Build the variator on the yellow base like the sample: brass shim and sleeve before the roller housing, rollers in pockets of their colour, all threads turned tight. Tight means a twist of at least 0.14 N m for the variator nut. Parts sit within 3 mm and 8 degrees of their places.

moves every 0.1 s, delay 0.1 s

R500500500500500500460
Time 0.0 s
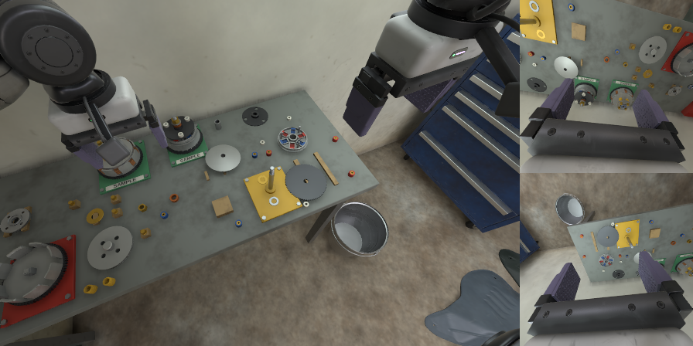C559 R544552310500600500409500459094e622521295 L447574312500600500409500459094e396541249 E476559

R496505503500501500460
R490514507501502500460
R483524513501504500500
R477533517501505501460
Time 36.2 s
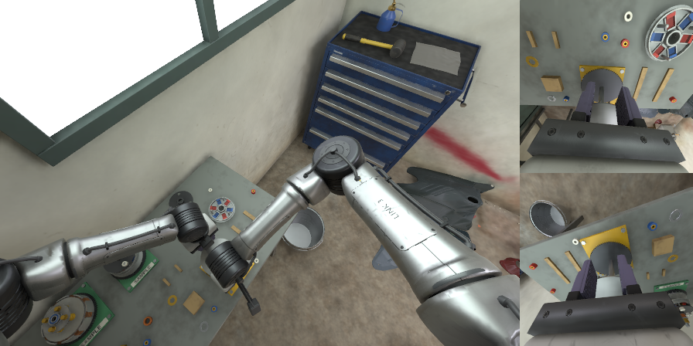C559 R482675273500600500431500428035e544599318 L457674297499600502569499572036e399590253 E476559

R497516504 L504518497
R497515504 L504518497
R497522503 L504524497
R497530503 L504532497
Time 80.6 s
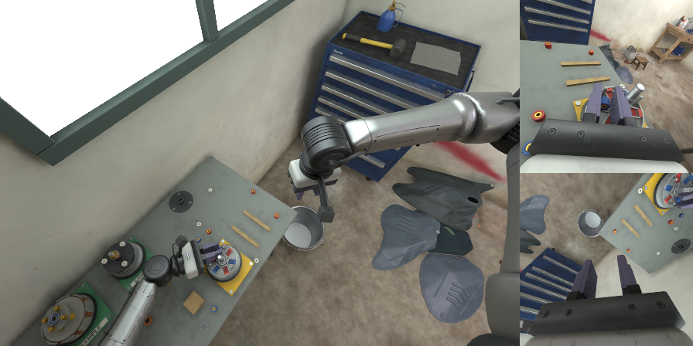C558 R527624313499600500403499474035e608564316 L467687292589521540543486411018e412651197 E476559

hold
hold
hold
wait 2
L501501499
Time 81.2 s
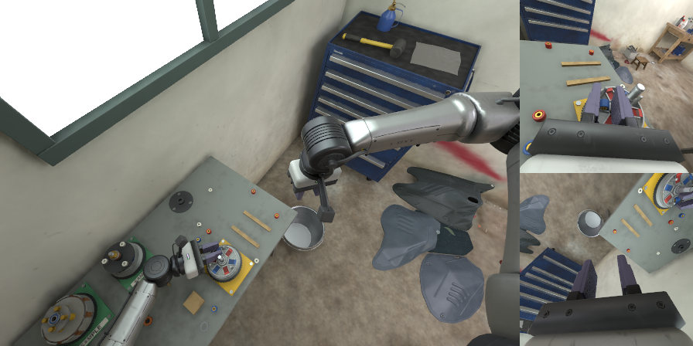C558 R527624313499600500403499474035e608564315 L467687292589521540543486411020e412651197 E476559

hold
hold
L500492500498500504500
L499482500496500507500
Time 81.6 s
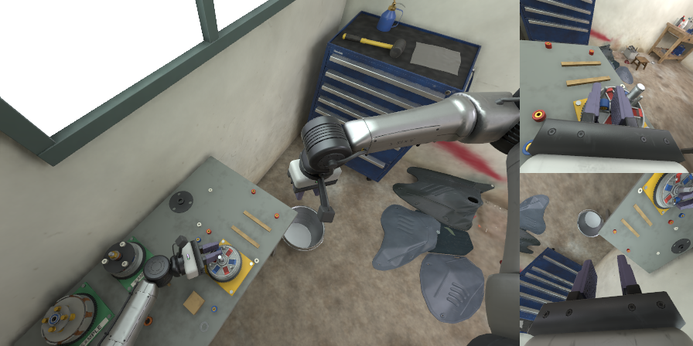C558 R527624313499600500403499474035e608564315 L467687292589522540543486411019e412651197 E476559

L499472501496500508500
L499466501497500508510e471478505
L499460501498500505500e473478506
L499459499499501503500e478481504
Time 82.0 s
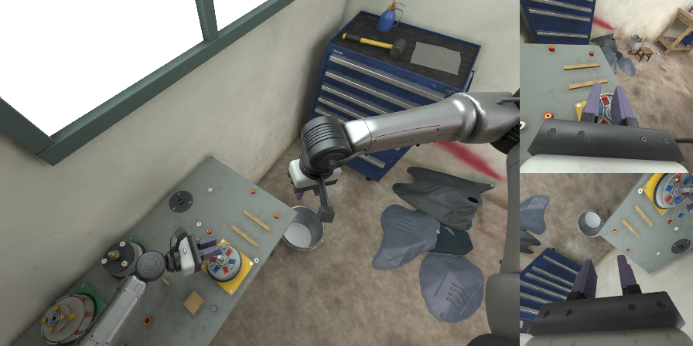C558 R527624313499600500403499474035e608564316 L466674292586534538545487412020e402644198 E476559

L500470494500504506500e482482505
L501484490501506510500e483482507
L501496487501508514500e485483506
L502503483501509516500
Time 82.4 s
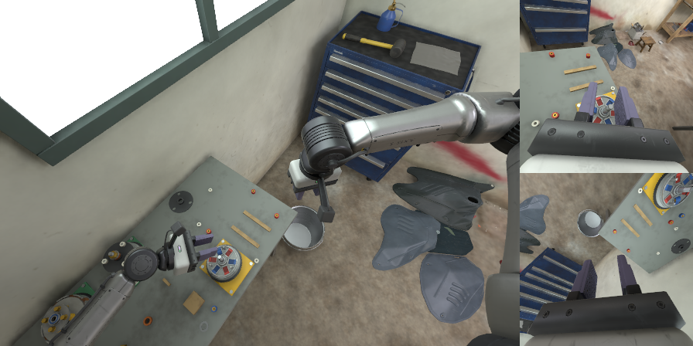C558 R527624313499600500403499474035e608564315 L466663289583544533540492409030e393636200 E476559

L502508481501510516500
L502511481500510516500
L501512481500509517500
L501513481501509517500
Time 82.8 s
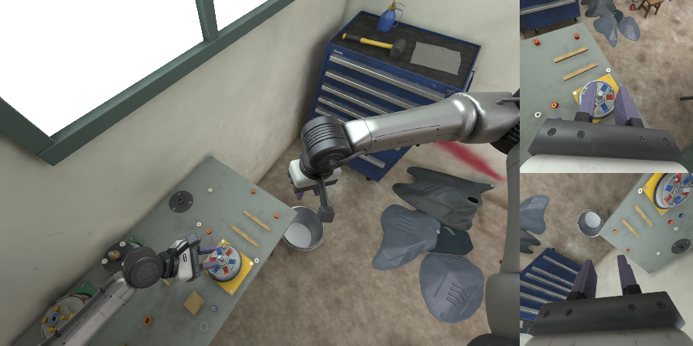C558 R527624313499600500403499474035e608564316 L467667281574564522528501404030e389631203 E476559

L501515480501510516500
L501516480500510516500
L501516481500509517500
L501517481501509517500
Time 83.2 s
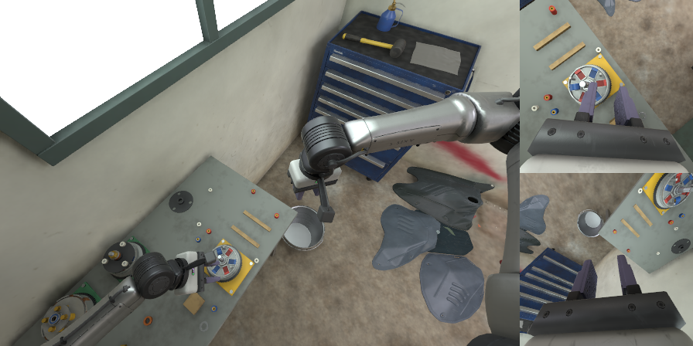C558 R527624313499600500403499474035e608564316 L468674272558581513512507401030e388629204 E476559

L501517481501509516500
L500517480500509516500
L500518481500509517500
L500519481501510517500
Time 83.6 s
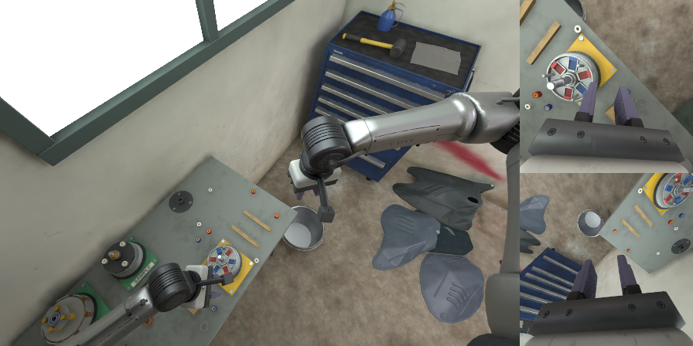C558 R527624313499600500403499474035e608564316 L468682264537593507497509400030e389630207 E476559

L501519481501510517500
L501519481500509516500
L500519482500509516500e510506510
L499519483500509517500
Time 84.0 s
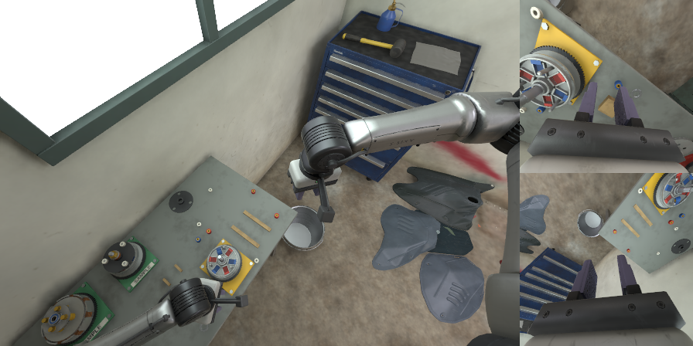C558 R527624313499600500403499474035e608564316 L468690255513599504480507402030e393633209 E476559

L499519485501508516500
L500518486501508514500
L500514491500506510500
L499509496500504507500
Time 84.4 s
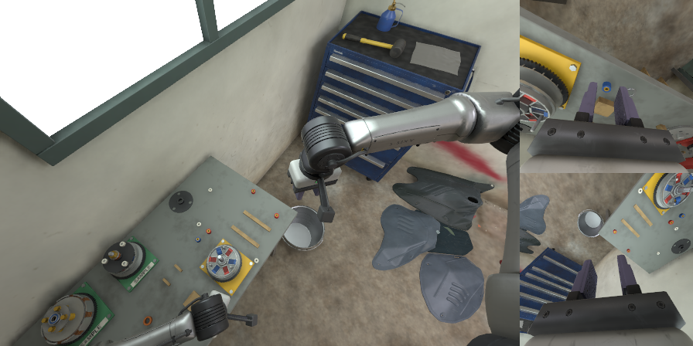C558 R527624313499600500403500474035e608564316 L468698249491599505467502406030e398637213 E476559

L499505499
hold
hold
hold
hold
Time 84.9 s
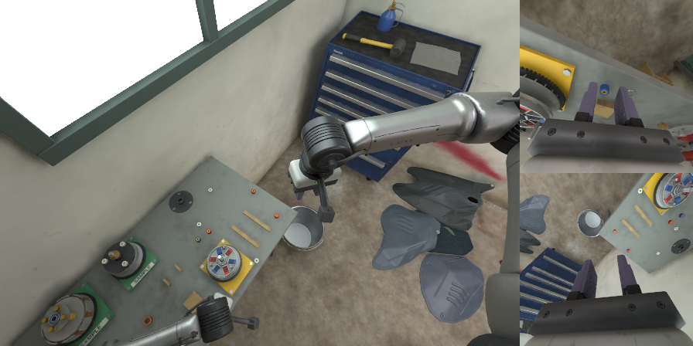C558 R527624313499600500403499474035e608564316 L468700249487599505465500407030e400638214 E476559

L501509500
L501518500
L501518500499500500500
L500513500e503502502
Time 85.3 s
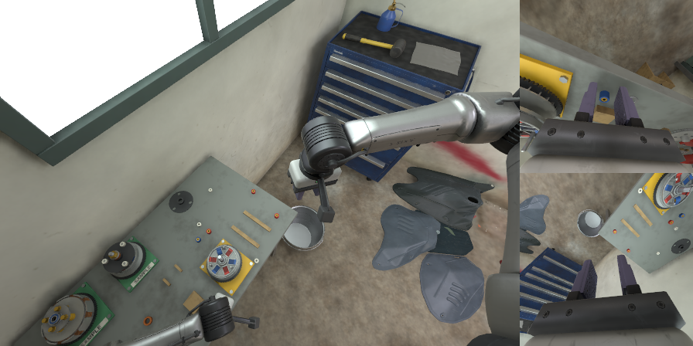C558 R527624313499600500403499474035e608564316 L468705248487599505465500406030e402639213 E476559

hold
hold
L500500500
L500500500500500500485
hold
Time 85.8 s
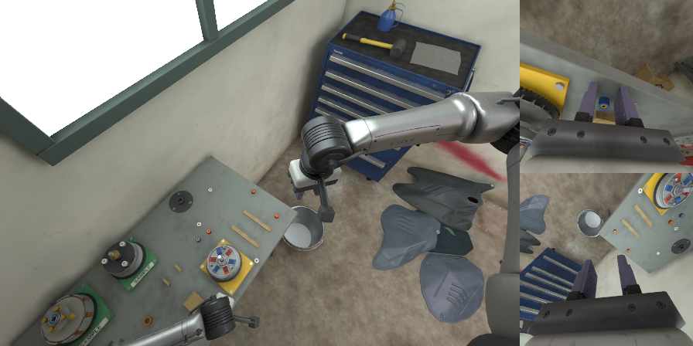C558 R527624313499600500403499474035e608564316 L468707249487599504465500406030e402640214 E476559

L500500500
hold
hold
hold
hold
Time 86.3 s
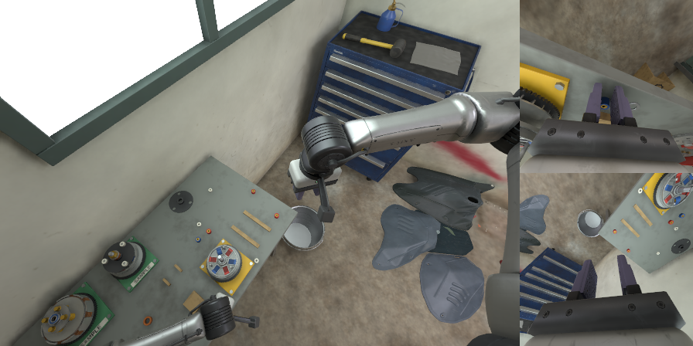C558 R527624313499600500403499474035e608564316 L468707249487599504465500406017e402640214 E476559

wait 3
L500493502499500497500
L500484504497502493500
L500478508495503488500
L500476511493504485500
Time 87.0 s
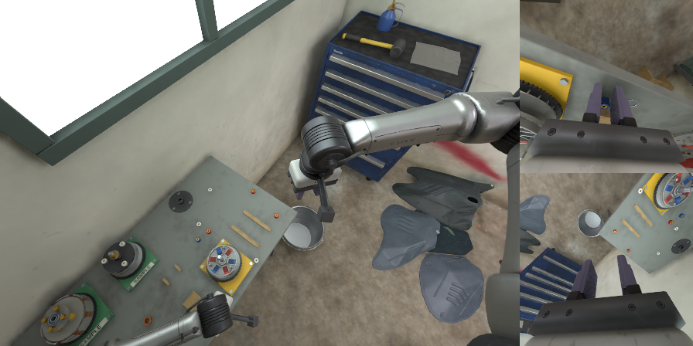C558 R527624313499600500403499474035e608564316 L468704249492600503463500407017e400638214 E476559

L500475513492505483500
L499475513492505483500e485481505
L499476513492504483500e487482505
L499477514492504483500
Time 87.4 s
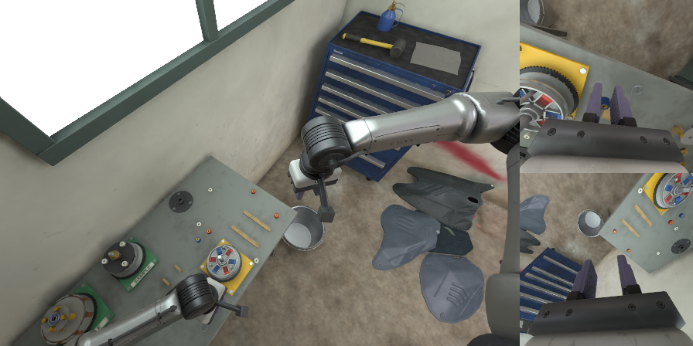C558 R527624313499600500403499474035e608564316 L468693255516598491457499410017e394631215 E476559

L499478514492505483500
L499479514493505483500
L499480513492504483500
L499481513492504483500
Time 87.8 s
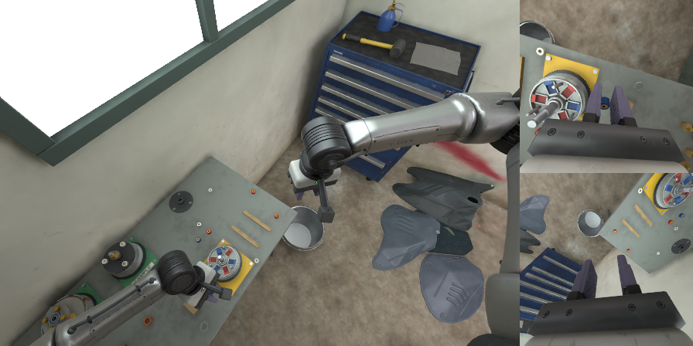C559 R528621314499600500403499475035e609561315 L468680262539589478450501414017e390622218 E476559

L499482514492505483500
L499484514492505483500
L499486514492505483500
L499489513492505484500
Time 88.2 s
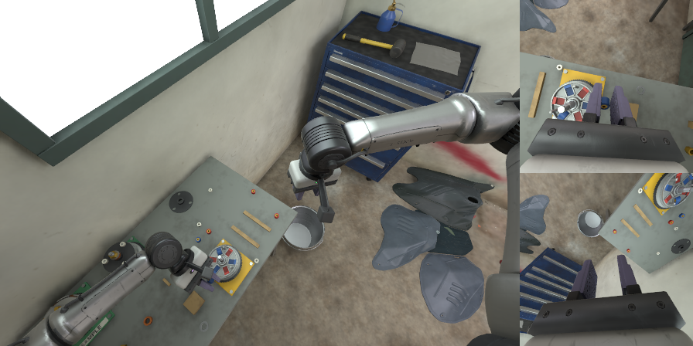C559 R528621314499600500403499475035e609561315 L467672268559573465444505417017e391622221 E476559

L499493512493504484500
L498499512493504483500
L498509510493504485500
L499517509494504487500
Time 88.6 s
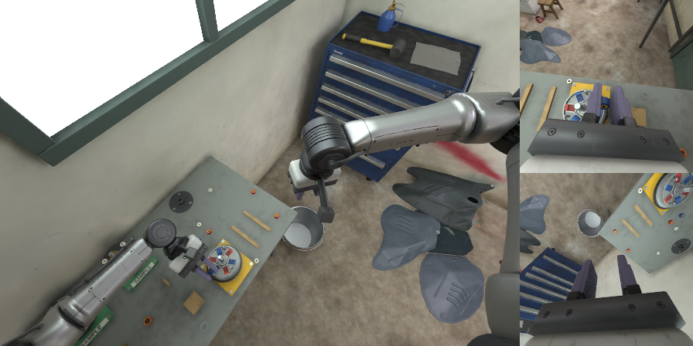C559 R528621314499600500403499475035e609561315 L466669273572551453441510420017e396625225 E476559

L500522505496503491500
L501523503498501496500
L501520502499500499500
L501515501
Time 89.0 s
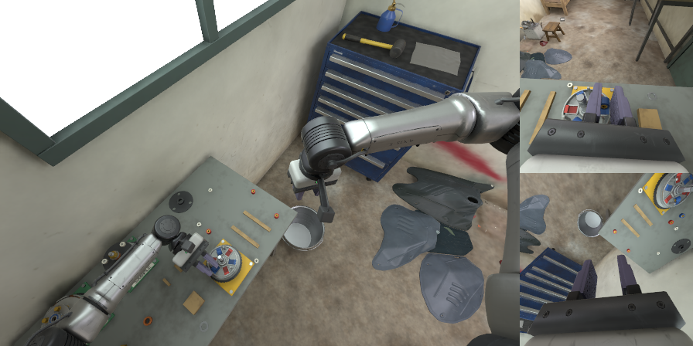C559 R528621314499600500403500475035e609561315 L466677276576537447439514422017e405630229 E476559

L501508500
L500503500
hold
hold
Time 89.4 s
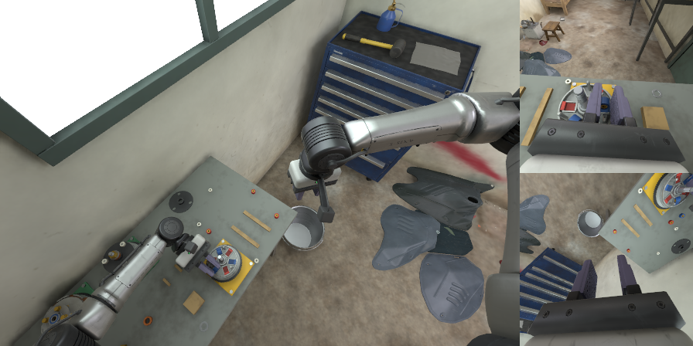C559 R528621314499600500403499475035e609561315 L467681277576537447439513422017e407632230 E476559

hold
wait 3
L500499501
hold
L500500500
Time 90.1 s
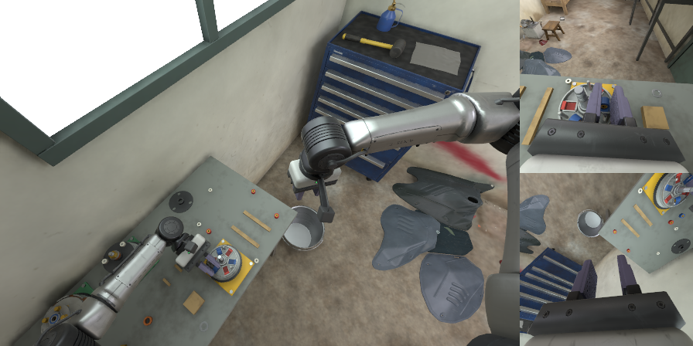C559 R528621314499600500403499475035e609561315 L467681277576537447439513422017e407631230 E476559

hold
L500502500
L500505500500501500500
L500506500
L500505500
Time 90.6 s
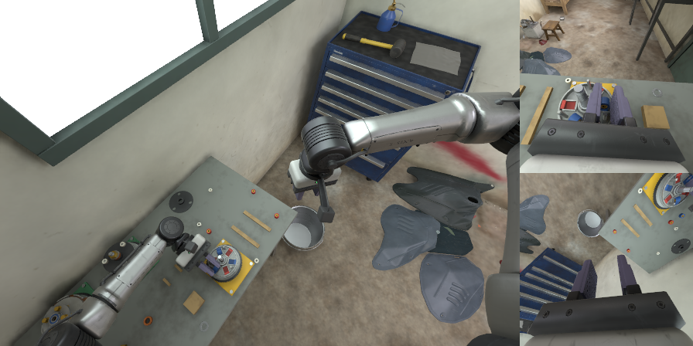C559 R528621314499600500403499475035e609561315 L466682277576537447439513422017e408632231 E476559

L500503500499500498500
L500501500498500496500
L500500500495500493500
L498500501492500490500
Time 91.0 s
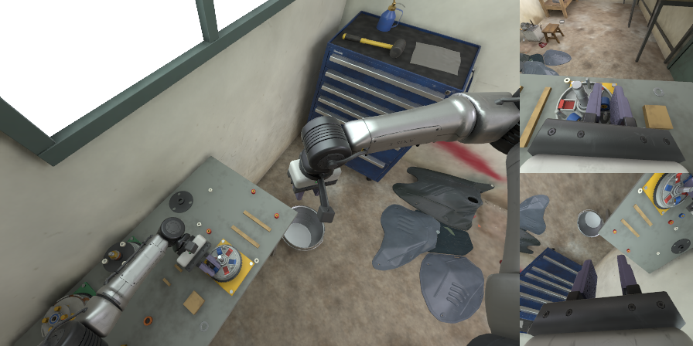C559 R528621314499600500403499475035e609561315 L467684277577534446439514422017e410633231 E476559

L498501501493500491500
L499500501497500495500
hold
hold
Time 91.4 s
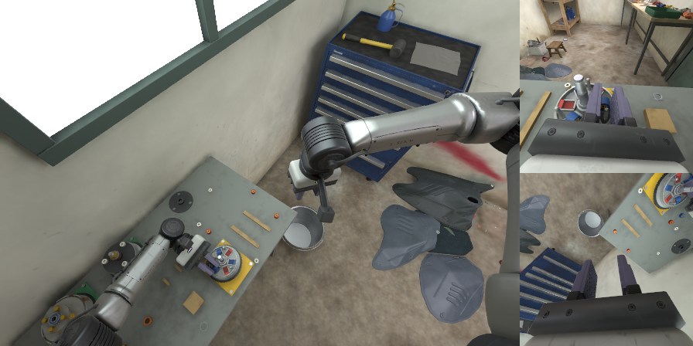C559 R528621314499600500403500475035e609561315 L466684277580520444441514421017e415634233 E476559

hold
L500500499500500500503
hold
hold
hold
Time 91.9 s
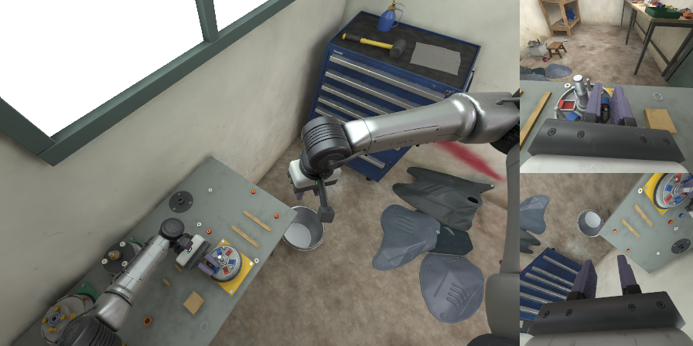C559 R528621314499600500403499475035e609561315 L466684277580520444441514421017e415635233 E476559

hold
hold
hold
L499492500502500504500
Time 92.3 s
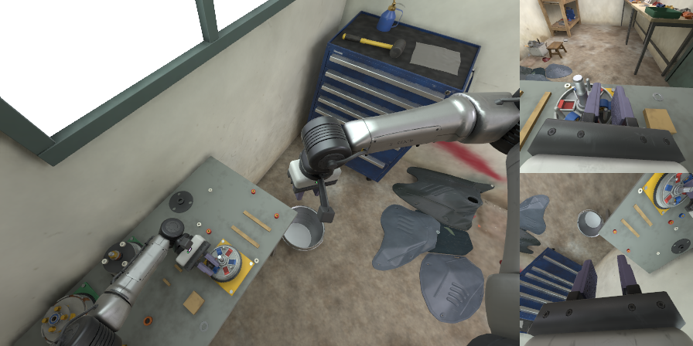C559 R528621314499600500403499475035e609561315 L466684277580520444441514421020e415635233 E476559

L499482500505500507500e477489493
L497471500507501508500e471484492
L497463501508502508510e471481494
L496458503510504507500
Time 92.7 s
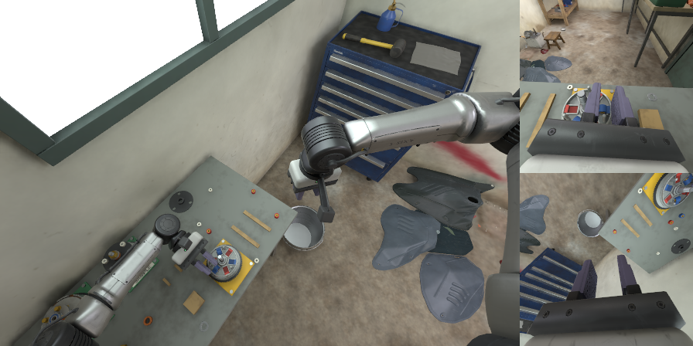C558 R527624313499600500403499474035e608564316 L464678276578533446439515422020e406634229 E476559

L494458505511506507500
L492466507513508507500
L491478508514509507500
L491488509514509507500
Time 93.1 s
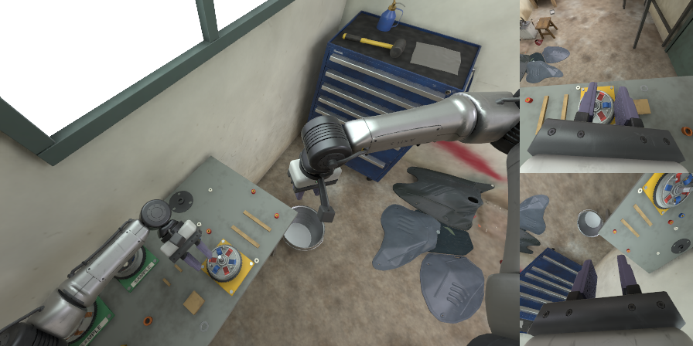C558 R527624313499600500403499474035e608564315 L462662278567551447430521432030e397624230 E476559

L491495509514509508500
L490500509515509508500
L490503510515509507500
L490506510514509508500
